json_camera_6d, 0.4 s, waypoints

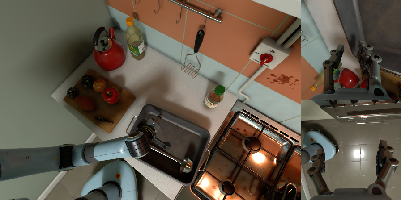R 123 667 511, 28 8 96, 78 56 -28, 104. L 34 87 742, 32 -26 91, -57 72 41, 33. Camera 846, -10 -35 -93
{"right": {"position": [0.123, 0.667, 0.511], "rotation": [0.557, -0.826, -0.088, 0.783, 0.557, -0.275], "gripper": 0.104}, "left": {"position": [0.034, 0.087, 0.742], "rotation": [0.759, 0.646, -0.082, -0.567, 0.717, 0.405], "gripper": 0.033}}

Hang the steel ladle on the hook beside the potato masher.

{"right": {"position": [0.123, 0.667, 0.511], "rotation": [0.557, -0.826, -0.088, 0.783, 0.557, -0.276], "gripper": 0.104}, "left": {"position": [-0.032, 0.200, 0.736], "rotation": [0.887, 0.413, -0.207, -0.425, 0.905, -0.014], "gripper": 0.033}}
